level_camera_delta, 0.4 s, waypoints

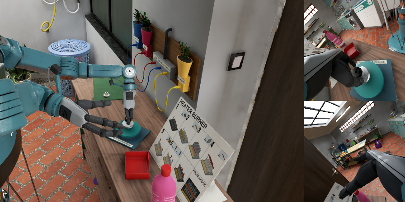R -85 428 586, 90 25 36, 36 3 -93, 96, tips 15 -12 123, 21 106 124, 4 106 125. L -77 774 1036, 0 100 0, -18 0 98, 28, tips 15 -17 124, 15 -77 126, 6 -43 74. Base. Camera 877, 3 54 84, 100 -5 0

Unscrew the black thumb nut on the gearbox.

R500500500 L500501500500500500492t500495500i500505500m500500500 B500500500
